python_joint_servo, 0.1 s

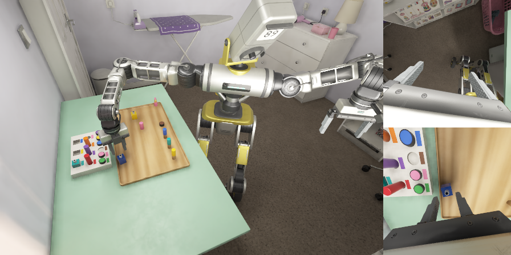R joints 73 93 -80 106 -91 83 -30, 335 -477 91, 0 0 -100, -67 74 0, 41. L joints 20 110 5 120 120 -102 31, 282 372 297, 0 0 -100, 0 -100 0, 110. Torso joints 339. Base. Camera 892 -84 781, -74 -10 -67, -15 99 3
right.servo_j([1.276, 1.631, -1.401, 1.849, -1.588, 1.448, -0.516])
right.gripper.move(0.041)
left.servo_j([0.349, 1.922, 0.095, 2.100, 2.099, -1.775, 0.539])
left.gripper.move(0.110)
torso.move(0.339)
base.move(0.000, 0.000, 0.000)

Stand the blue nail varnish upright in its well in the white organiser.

right.servo_j([1.270, 1.630, -1.406, 1.844, -1.590, 1.438, -0.519])
